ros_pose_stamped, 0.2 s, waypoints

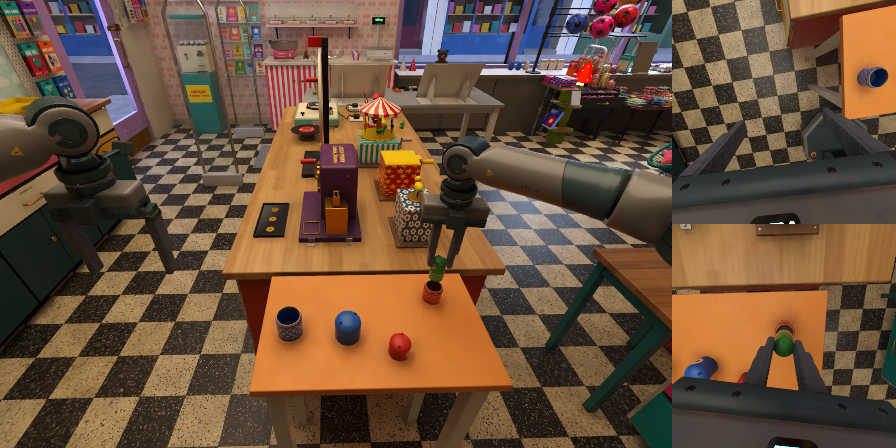R 699 -245 131, 1 0 -100, -15 -99 0, 32. L 575 375 230, 0 0 -100, 0 -100 0, 128. Base. Camera 144 0 630, 82 0 -58, 0 -100 0
right_pose: {position: {x: 0.6986, y: -0.2453, z: 0.1306}, orientation: {x: -0.997, y: 0.075, z: -0.003, w: 0.001}}
right_gripper: {position: 0.0322}
left_pose: {position: {x: 0.5755, y: 0.3751, z: 0.2301}, orientation: {x: 1.000, y: 0.000, z: -0.001, w: 0.000}}
left_gripper: {position: 0.1280}
base: {forward: 0.0000, left: 0.0000, turn_left: 0.000}

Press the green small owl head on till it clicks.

right_pose: {position: {x: 0.6982, y: -0.2472, z: 0.1256}, orientation: {x: -0.997, y: 0.075, z: -0.003, w: 0.000}}
right_gripper: {position: 0.0210}
left_pose: {position: {x: 0.5757, y: 0.3754, z: 0.2298}, orientation: {x: 1.000, y: 0.000, z: -0.002, w: 0.000}}
